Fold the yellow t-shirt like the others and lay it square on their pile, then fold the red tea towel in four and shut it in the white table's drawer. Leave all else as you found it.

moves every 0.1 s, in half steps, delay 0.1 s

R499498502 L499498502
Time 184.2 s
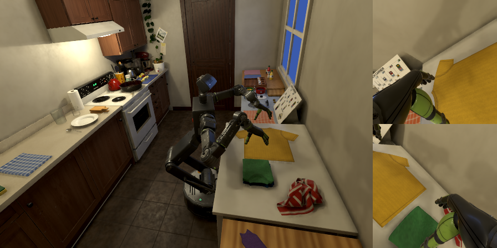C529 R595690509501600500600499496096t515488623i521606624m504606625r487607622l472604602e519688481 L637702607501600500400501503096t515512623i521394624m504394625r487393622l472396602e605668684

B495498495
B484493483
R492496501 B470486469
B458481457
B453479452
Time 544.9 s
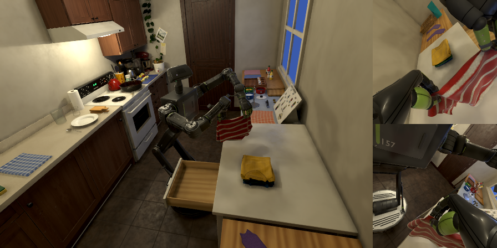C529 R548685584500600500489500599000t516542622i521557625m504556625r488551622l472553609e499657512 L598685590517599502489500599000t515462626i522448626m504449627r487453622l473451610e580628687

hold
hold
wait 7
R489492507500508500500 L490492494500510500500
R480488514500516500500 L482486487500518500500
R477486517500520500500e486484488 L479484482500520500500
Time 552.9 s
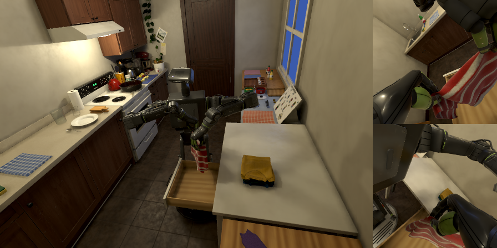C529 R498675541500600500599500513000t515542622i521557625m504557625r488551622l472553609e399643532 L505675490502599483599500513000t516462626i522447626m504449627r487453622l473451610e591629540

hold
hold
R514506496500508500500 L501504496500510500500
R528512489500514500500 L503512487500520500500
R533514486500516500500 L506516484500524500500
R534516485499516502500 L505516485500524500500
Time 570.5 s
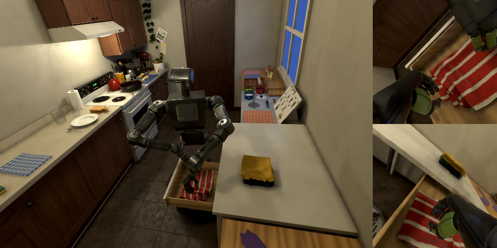C529 R497750527513599497596487474015t515533624i521563625m504564625r488563622l472565610e395677537 L493744473534592482590463478015t515468624i521438625m504438625r487438622l473435610e550661519

R540508453494498482500t500501500i500499500m500499500
R543510450496500480500t500506499i500497500m500498500r500496500l500497500
R545514447494500479500t499499502i500499501m500497501
R548516444493498478500t500501501i500497500m500495500r500497500l500497500
R549518439493498478500t500501501i500496500m500495500
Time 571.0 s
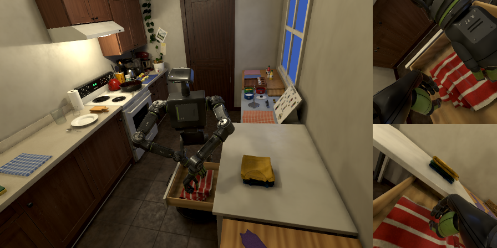C529 R509753513529595493592470476009t515537623i521561625m504561625r488558622l472561610e404682534 L493744473534592482590463478015t515468624i521438625m504438625r487438622l473435610e550661519

R537514453494500482500t500501500i500497500m500498500
R518504479t500507498i500497499m500499499
R504500498t500501500i500498500m500499500
R500498503498500499500t500504499
Rt501507497i500497499m500497499
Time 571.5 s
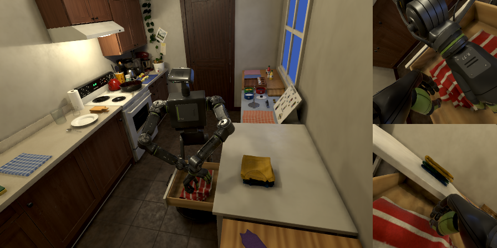C529 R517755504541591490588458478001t515540623i521556625m504557625r488557622l472559610e413684532 L493744473534592482590463478015t515468624i521438625m504438625r487438622l473435610e550661519

R499498502t500498500i500501500m500501500
R504500501t500496501i500500501m500500501 L500504500498504499500
R516504500m500501501 L501510498498508499500
R524506500 L503516497498510499500
R524508500 L504518495498510499500
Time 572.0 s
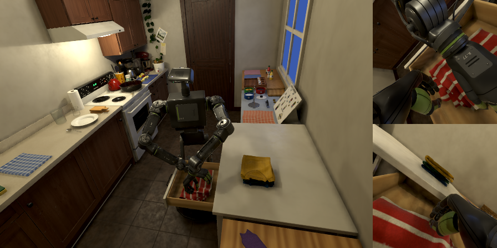C529 R519756504541591490588458479003t515539624i521556626m504556626r488557622l472559610e414685532 L493745473534592480589462476015t515468624i521438625m504438625r487438622l473435610e549662519

R520510498 L504516495498510499500
R517510499 L504516495498510499500
R514508502 L502516494497510500500
R510508501 L502516494497510500500
R507508501 L504518495498510499500
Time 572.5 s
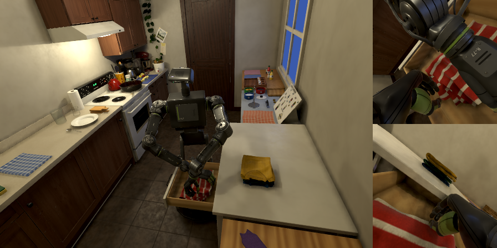C529 R524759503541591490588458479003t515538624i521555626m504556625r488557622l472559610e420687531 L494750471532591476586461468015t515468624i521438625m504438625r487438622l473435610e547667520

R504510501 L504516495498510499500
R502510501 L501516496498510499500
R499512502 L503516497498510499500
R500512503 L504516495497510500500
R500512503 L504518495497510500500
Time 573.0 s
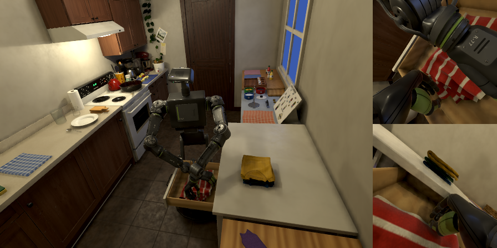C529 R525762503541591490588458479003t515538624i521555626m504556625r488557622l472559610e423688532 L494755469531591472583459461015t515468624i521438625m504438625r487438622l473435610e544671520

R502512501 L504518495497510497500
R500512503 L503516497497512497500
R497512503 L503512497
Rt499496502 L501504498
L500498500500502500500
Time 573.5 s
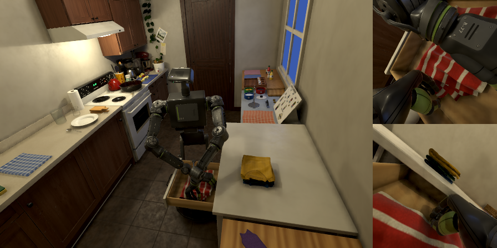C529 R525765503542590490588457479000t516542623i521555626m504556625r488557622l472559610e424690532 L495760467529590467578458454015t515468624i521438625m504438625r487438622l473435610e541676521

Rt499492503
Rt499491503
Rt499490503
Rt499489503 L500500503
Rt499488503 L502504501
Rt499487503 L502508501
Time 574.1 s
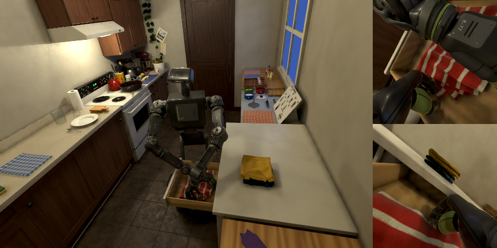C529 R526765503542590490588457479000t515543623i521556626m504556625r488557622l472559610e424690532 L495761467529590467578458454015t515468624i521438625m504438625r487438622l473435610e540676522

R499508502t499486503 L502508501
Rt499485503 L501506498
R499508502t499485503 L501506498
Rt499485503 L502506501
R496508502t499485503 L502506501l499501499
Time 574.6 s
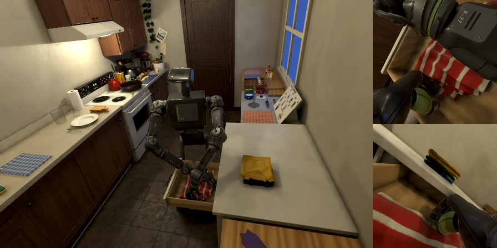C529 R526764503542590490588457479001t515540624i521556626m504556625r488557622l472559610e424690532 L495763466529590467578458454015t515468624i521438625m504438625r487438622l473435610e538678522

Rt499485503 L499506502
Rt499484503
hold
Rt500484503 Li500497501
Li500496502l498499501
Rt500484503 L504500501
Rt500483503 L504500501500498500500i500495502
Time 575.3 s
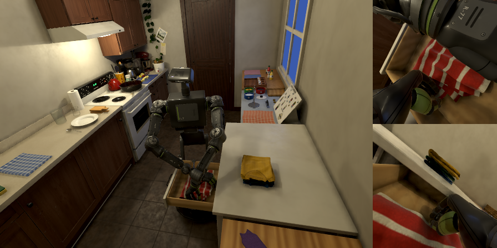C529 R526764503542590490588457479002t515539624i521556626m504556625r488557622l472559610e424690532 L495764466529590467578458453013t515468624i521441625m504438625r487438622l473436609e538679523

L507502501500496500500
L512502502i500494501
L516502503498496499500
L517504504498494499500
Rt499483503 L520504504500494500500i501495501e515494497
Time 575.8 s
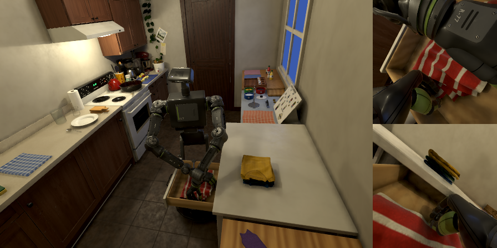C529 R526764503542590490588457479002t515538624i521556626m504556625r488557622l472559610e424690532 L497764466530590467579458456014t515468624i520439625m504438625r487438622l472435610e540678522

L520504504500494500500i501494502l500501500
L522502505500492500500l501500500
L522502505501492498500
L522504508501494498500
L522506508501494498500i501495501
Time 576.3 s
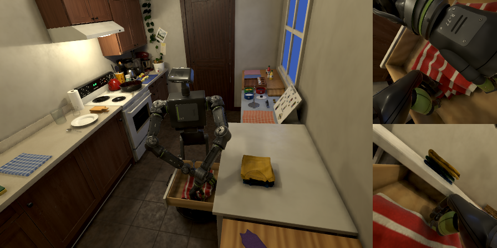C529 R526764503542590490588457479003t515538624i521556626m504556625r488557622l472559610e424690532 L501763467531590469582458461015t515468624i521438626m504438625r487438622l472436610e545676521

Rt499483503 L520506507500494500500
L520504507500494500500
L520504507500494497500
L519504506500494497500
L516504506500494500500
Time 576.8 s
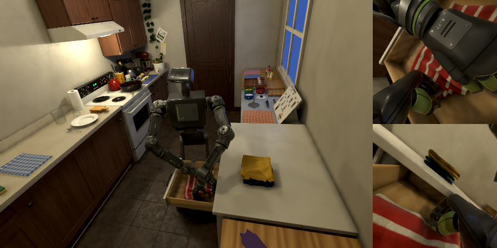C529 R526764503542590490588457479003t515537624i521556626m504556625r488557622l472559610e424690532 L506764468533590471584458465015t515468624i521438625m504438625r487438622l472436610e550675521

L515504505
L513504506501496498500
Rt500484502 L509506505
L507506504
Rt500485502
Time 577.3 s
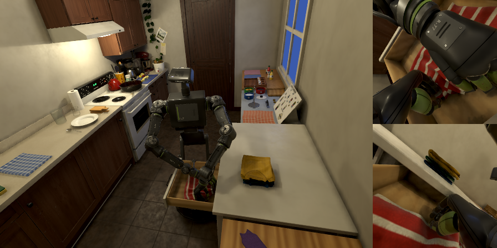C529 R526764503542590490588457479004t515537624i521556626m504556625r488557622l472559610e424690532 L508764469534590472585458468015t515468624i521438625m504438625r487438622l472436610e553674522

hold
hold
R492496503 L505494504
R489482507t499486503 L505484504
R489482519 L502478504498500499500
R488488539t500497501 L500476506i500503499
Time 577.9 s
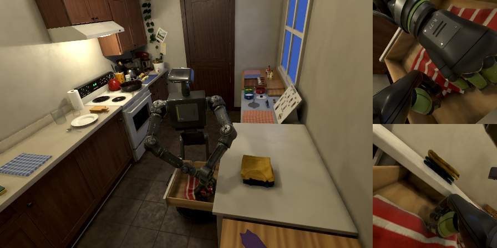C529 R525763503541591490588458479013t515528626i521556626m504556625r488557622l472559610e422689532 L509762469534590473585458468017t515468624i522434627m504438625r487438622l472436610e554673522

R488492561t500509499 L500480506i499504499
R487496571t501513498 L502486507i499504499e504490498
R488498563 L503488508499500502500e507488498
R491498548 L506488508
R497502529 L511492509i500501500
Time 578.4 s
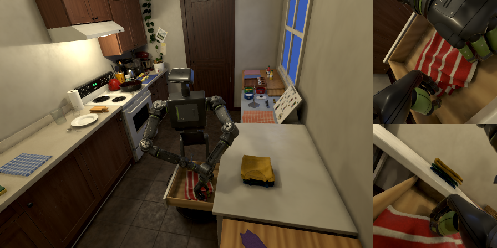C529 R522761517542590490588457478006t515535625i521556626m504556625r488557622l472559610e410700542 L509758470534590472585458468015t515468624i521438626m504438625r487438622l472436610e557669521

R498512514502498501500t500501500 L512494513497502500500
R498520506 L512494513
R497522503 L512496513497502500500
R499516504t500499500 L508498509
Rt500496501 L503498505499500502500
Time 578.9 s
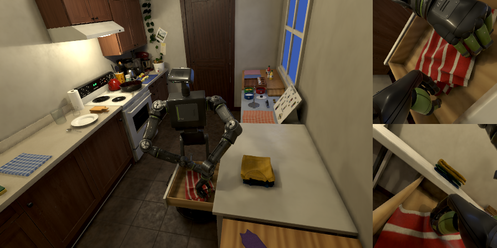C529 R521764520542590490588457479000t515542624i521556626m504556625r488557622l472559610e409703544 L512757473533589469585458468015t515468624i521439626m504438625r487438622l472436610e563667522

Rt500494502
Rt500492502
Rt500491502
Rt500490503
Rt500489503
Rt500488503
L504498514500498500500
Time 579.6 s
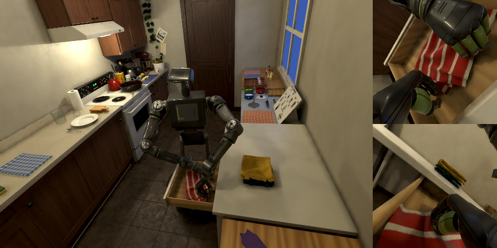C529 R521764521542590490588457479000t515542623i521556626m504556625r488557622l472559610e410703544 L513757473533589469585458468015t515468624i521439626m504438625r487438622l472436610e564666522

Rt501487503 L509498529499494502500
Rt501487503 L514498536497494503500
Rt501486503 L513498534496494505500e526480506
L511500528e517482504
Rt501486504 L506500521499496502500e515496505
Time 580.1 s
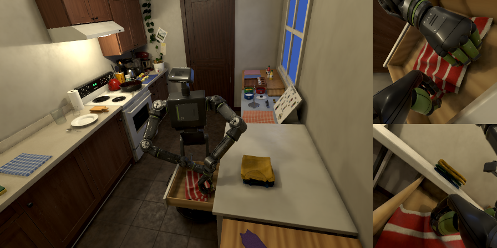C529 R522764520542590490588457479001t515540623i521556626m504556625r488557622l472559610e410703544 L515757481532589469587459473015t515468624i521439626m504438625r487438622l472436610e569663524

Rt501486504 L503502515500498500500e510506503
Rt501485504 L502504510e500500500
R495512503500502503500 L502510507e496502499
Rt501484503 L499514504e499512502
R495512503 L499518504e499518502
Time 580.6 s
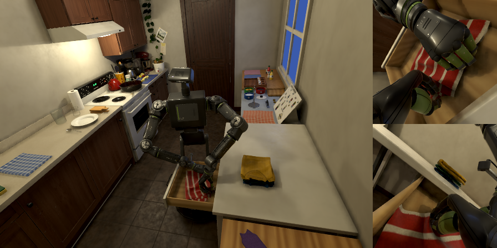C529 R521763520542590490588457479001t515540624i521556626m504556625r488557622l472559610e410703544 L516759484532589469588459474015t515468624i521439626m504438625r487438622l472436610e571662524

L502518501e493514499
Rt500483503 L500514503
hold
Rt500483502 L499500502
hold
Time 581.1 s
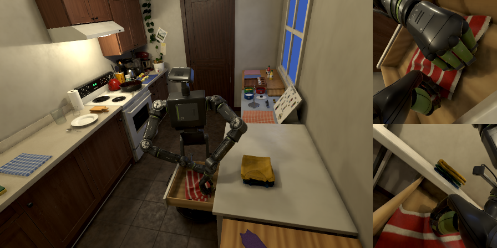C529 R522763520542590490588457479002t515539624i521556626m504556625r488557622l472559610e410703545 L516763484532589469588459474014t515468624i521439625m504438625r487438622l472436610e570665524

hold
Rt500483503 Li500499500
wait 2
L499500502
Rt500483504 L499502502i501498500
L500504503
L500504500
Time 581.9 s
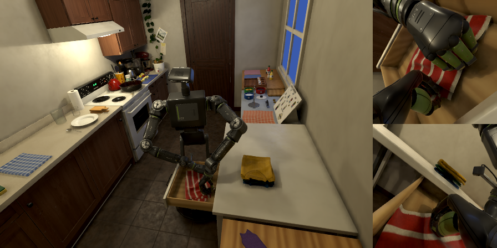C529 R522763520542590490588457479003t515538624i521556626m504556625r488557622l472559610e410703545 L516763484532589469588460474014t515468624i521440625m504438625r487438622l472436610e570666524

L501504493
L500502487i500497501
L500502484i500496502
L500502482
L498502480i500495502
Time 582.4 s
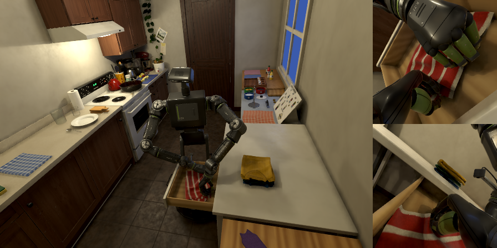C529 R522763520542590490588457479003t515538624i521556626m504556625r488557622l472559610e410703545 L516764481532590469588460474014t515468624i521441624m504438625r487438622l472436610e569667524

L498502480i500494502
L500502482
Rt501484502 L500502482i500493502
hold
hold
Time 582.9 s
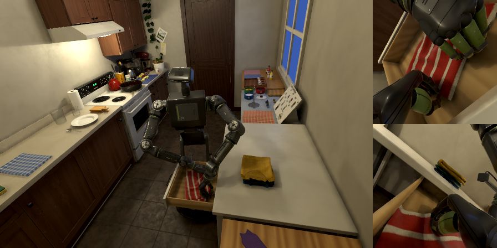C529 R522763520542590490588457479003t515538624i521556626m504556625r488557622l472559610e410703545 L516763477532590469588460474014t515468624i521440625m504438625r487438622l472436610e567669524

Li499493502
Li499492502
hold
L500500497
L500490497i500491502
Rt502485504 L500480497i500491501
L498474499
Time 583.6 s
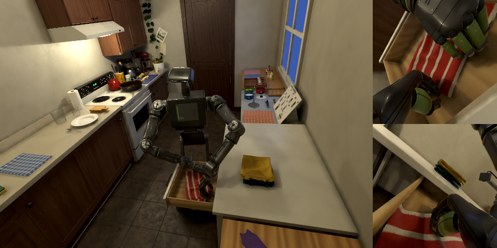C529 R522763520542590490588457479003t515538623i521556626m504556625r488557622l472559610e410703545 L516762476532589469587459474017t515468624i521434627m504438625r487438622l472436610e567669523

L497470500i500502499
Rt501485503 L498466499i500506499
L498464493503498500500i500507499e500480497
L498464487504498498500e490482494
L496462483505498497500e487488494
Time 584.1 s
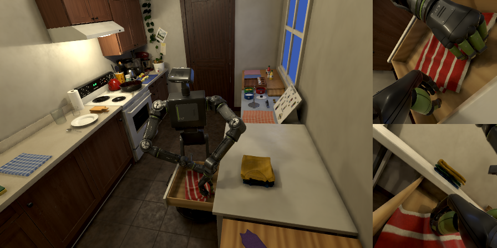C529 R521763520542590490588457479002t516539624i521556626m504556625r488557622l472559610e410703545 L515754475532590470588460474015t515468624i521437626m504438625r487438622l472436610e568664523

L495458478507496498500e482490493
Rt500485503 L496464480507496498500e478490492
L498476487
Rt500485502
hold
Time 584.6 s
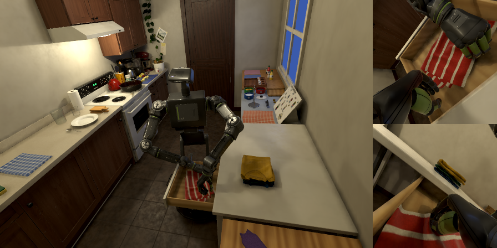C529 R521763520542590490588457479002t516538625i521556626m504556625r488557622l472559610e409703545 L515746470534590475588459474015t515468624i521438625m504438625r487438622l472436610e565661522

Rt500485502
Rt499485503
hold
L500498500
L500500500
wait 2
R495494503 L498482493
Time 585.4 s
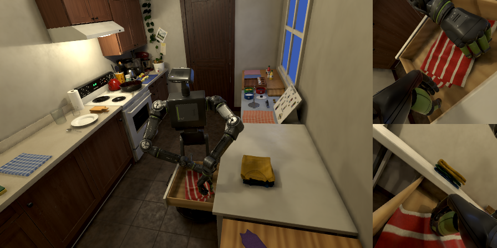C529 R521763520542590490588457479003t515538624i521556626m504556625r488557622l472559610e409703545 L515746470535590475588459474015t515468624i521438625m504438625r487438622l472436610e565661522

R492476503 L499464486503500500500
R493464502 L499458483
R494458500t500497500i500502499m500502500r500501500l500502500 L497460485
R495456496500504500500t500508499 L496462486501498498500
R497456492502510501500t500509498i500504500m500503500r500503500l500503500 L496464486
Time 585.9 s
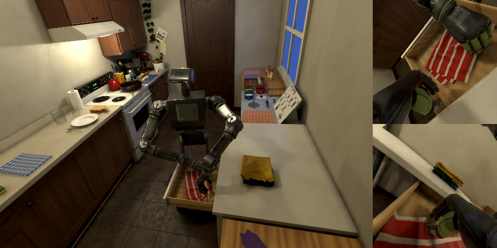C529 R520757520541591490588458478017t515524627i521556626m504556625r488557622l472559610e406701544 L514739466535591476588460474015t515468624i521438625m504438625r487438622l472436610e563658521

R495464490505516504500t500508498 L496466486
R495472488503520505500t500501498i500504500m500504500r500504500l500504500 L500468487
R496484486503522505500t500499499i500503500 L499472489501500498500
R496492486505520504500t500496500i500505500m500505500r500505500l500505500 L499472489
R498498487505520504500m500503500 L498474490
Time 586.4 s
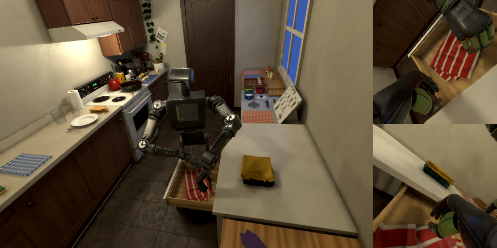C529 R518749517536592487585462464014t515532624i521561625m504561625r488561622l472564610e405704547 L514730462535591477588459474015t515468624i521438625m504438625r487438622l472436610e560656521

R498498487505522504500t500495500i500505500m500504500r500505500l500504500 L498478490
R498498487506522505500t500497500i500503500m500503500 L499482492502498501500e481494497
R499498486506522505500t500495500i500504500m500505500r500504500l500504500 L499486492
R499498486506522502500m500503500 L498488493501500498500
R498502487507522504500t500495500i500504500m500504500r500504500l500505500e517516501 L498492496
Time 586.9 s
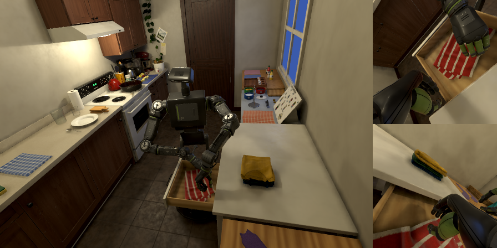C529 R518748512530594486577467445025t515527624i521567625m504567625r488567622l472569610e409709551 L514725459535591478588460474015t515468624i521438625m504438625r487438622l472436610e557654520

R499498486507524504500i500503500m500503500 L498490496
R497496485507524504500t500495500i500505500m500505500r500505500l500505500 L498490496
R499496486509524502500 L500488494
R500500484509526502500t500495500i500505500m500505500r500505500l500504500 L500492494
R500500484509526502500m500503500 L498494496
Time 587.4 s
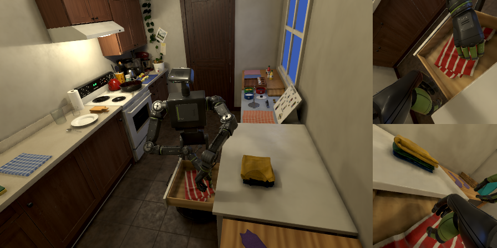C529 R517749508524596488563475427037t515521624i521573625m504573625r487573622l472576610e414714553 L513723457536591479588459474015t515468624i521438625m504438625r487438622l472436610e554654519

R499498483512526502500t500496500i500504500m500504500r500504499l500504500 L498494496
R500496484512528502500i500503500 L500492497
R500498484510530501500t501495500i500504500m500504500r500504500l501505500 L498492499501498498500
R500498484511530499500m500503500 L498494499
R500498482511530499500t500495500i500505500m500505500r500505500l500505499 L498496499500500500500
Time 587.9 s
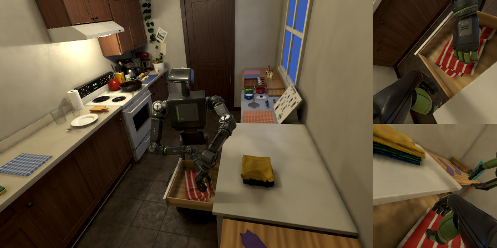C529 R517749503521598492542484411047t515516624i521578625m504578625r487579621l472581610e423717554 L513722455536591480588459474015t515468624i521438625m504438625r487438622l472436610e552654519

R501498483511530496500t500497500 L500496500
R501498483511528496500 L500496500
R501498490507518498500
hold
hold
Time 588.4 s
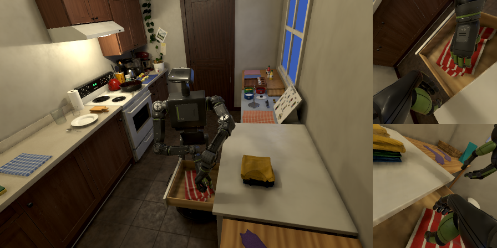C529 R517749498522598497518493402057t515511624i521583625m504583625r487583621l472586609e431718554 L513721455536591480588459474015t515468624i521438625m504438625r487438622l472436610e551654519

hold
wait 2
R497496500 L499496504
L498496506
hold
hold
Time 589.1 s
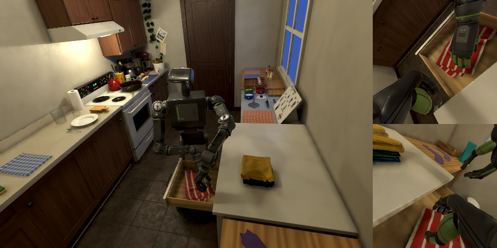C529 R517749498522598497518493402057t515511624i521583625m504583625r487583621l472586609e431718554 L513721455536591480588459474015t515468624i521438625m504438625r487438622l472436610e551654519

hold
Rt500499500i500501500m500499500
Rt500494501i499507501m500488496r500494499l501498501
Rt500486501i497515501m501470480r501474489l502484500
Rt500481499i495519498m502464461r502458465l506459485
Rt500483498i495515497m502473458r502464451l506455463
Rr502482460l505471454
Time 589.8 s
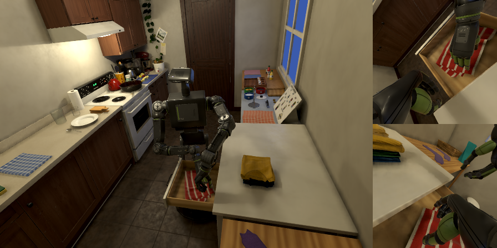C529 R517749498522598497518493402063t515498625i518598626m505554606r488557609l474567608e431718554 L513721455536591480588459474015t515468624i521438625m504438625r487438622l472436610e551654519

Rr501497480l502492468
Rm500500494l500502487
Rr500500498l501500497
R503502500t500502501i500498501r500501496l500501496
R507508495501500498500t500509503i500490503m500500497r500500496
